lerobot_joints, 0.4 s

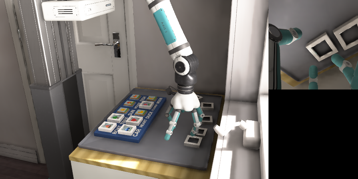R joints 20 81 71 0 29 -17, 609 -196 71, -1 0 -100, 100 -4 -1, 72, tips 0 -44 147, 112 -36 129, 26 36 147, -26 36 147, -113 -36 130. Torso joints 936. Camera 790 -1118 612, -35 86 -37, 93 36 -6
{"j1.pos": 19.6, "j2.pos": 80.9, "j3.pos": 70.6, "j4.pos": -0.3, "j5.pos": 28.8, "j6.pos": -17.0, "grip.pos": 45, "thumb_x.pos": 0.0, "thumb_y.pos": -43.7, "thumb_z.pos": 147.0, "index_x.pos": 112.2, "index_y.pos": -36.2, "index_z.pos": 129.3, "middle_x.pos": 25.9, "middle_y.pos": 35.9, "middle_z.pos": 146.9, "ring_x.pos": -25.7, "ring_y.pos": 35.6, "ring_z.pos": 147.1, "little_x.pos": -112.6, "little_y.pos": -36.2, "little_z.pos": 129.6, "t1.pos": 935.5}

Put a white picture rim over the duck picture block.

{"j1.pos": 18.2, "j2.pos": 86.7, "j3.pos": 59.0, "j4.pos": -0.4, "j5.pos": 34.0, "j6.pos": -15.1, "grip.pos": 46, "thumb_x.pos": 0.0, "thumb_y.pos": -43.6, "thumb_z.pos": 147.0, "index_x.pos": 111.8, "index_y.pos": -36.0, "index_z.pos": 129.9, "middle_x.pos": 26.3, "middle_y.pos": 36.3, "middle_z.pos": 146.8, "ring_x.pos": -25.6, "ring_y.pos": 35.4, "ring_z.pos": 147.0, "little_x.pos": -112.0, "little_y.pos": -36.7, "little_z.pos": 129.9, "t1.pos": 935.6}
